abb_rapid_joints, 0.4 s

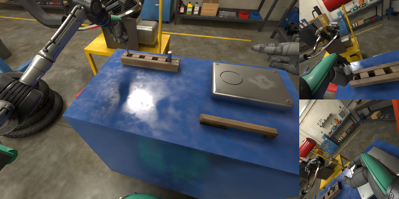R joints 25 44 -10 122 -137 54 -74, 573 -174 195, 48 84 -24, 81 -53 -25, 14, tips 15 26 124, 15 68 126, 7 43 74, -10 40 66, -22 39 60. L joints 60 42 -31 81 45 -72 35, 670 301 114, 14 -23 -96, -97 -24 -8, 6, tips 16 -38 122, 21 -64 124, 4 -53 124, -13 -55 122, -28 -57 109. Torso joints 261. Camera 125 22 414, 62 20 -76, 27 -96 -3
T_ROB_R: MoveAbsJ [25.3,44.4,-9.8,121.8,-137.2,53.7,-74.3], vmax, fine, tool0;
T_ROB_R: g_MoveTo 14.4;
T_ROB_R: Set_thumb [15.2,26.0,124.1];
T_ROB_R: Set_index [14.9,67.7,125.7];
T_ROB_R: Set_middle [6.6,43.1,73.9];
T_ROB_R: Set_ring [-9.8,40.1,66.0];
T_ROB_R: Set_little [-21.5,38.7,59.7];
T_ROB_L: MoveAbsJ [59.6,41.6,-30.7,81.2,44.9,-71.7,35.2], vmax, fine, tool0;
T_ROB_L: g_MoveTo 5.5;
T_ROB_L: Set_thumb [15.9,-38.0,122.5];
T_ROB_L: Set_index [20.7,-63.9,124.5];
T_ROB_L: Set_middle [3.6,-53.2,123.7];
T_ROB_L: Set_ring [-12.6,-54.9,121.7];
T_ROB_L: Set_little [-27.5,-57.2,109.1];
Set_torso [260.6];

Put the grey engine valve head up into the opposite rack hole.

T_ROB_R: MoveAbsJ [25.3,44.4,-9.7,121.8,-137.1,53.6,-74.3], vmax, fine, tool0;
T_ROB_R: g_MoveTo 14.2;
T_ROB_R: Set_thumb [15.1,26.2,124.1];
T_ROB_R: Set_index [14.8,67.3,125.6];
T_ROB_R: Set_middle [6.5,43.2,74.2];
T_ROB_R: Set_ring [-9.9,40.1,65.6];
T_ROB_R: Set_little [-21.4,38.7,59.7];
T_ROB_L: MoveAbsJ [62.7,39.8,-32.8,79.0,43.0,-74.8,34.9], vmax, fine, tool0;
T_ROB_L: g_MoveTo 0.0;
T_ROB_L: Set_thumb [16.7,-50.1,118.4];
T_ROB_L: Set_index [20.1,-53.2,121.4];
T_ROB_L: Set_middle [4.7,-50.5,122.1];
T_ROB_L: Set_ring [-12.6,-54.8,121.1];
T_ROB_L: Set_little [-27.5,-57.3,109.0];
